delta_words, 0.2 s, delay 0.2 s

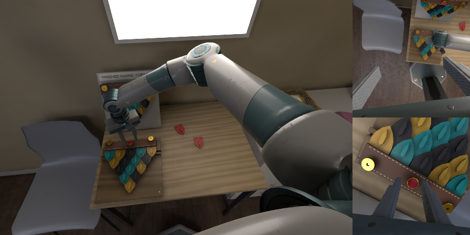R -217 681 428, 0 100 0, -88 0 -48, 40. L -361 84 376, 0 100 0, 93 0 37, 128. Base. Head -21 50. Camera 773, 0 77 64, 100 0 0

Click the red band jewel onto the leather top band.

R right 87 up 48 near 10 tipaway 0 open 15 L right 1 tipaway 0 B500500500
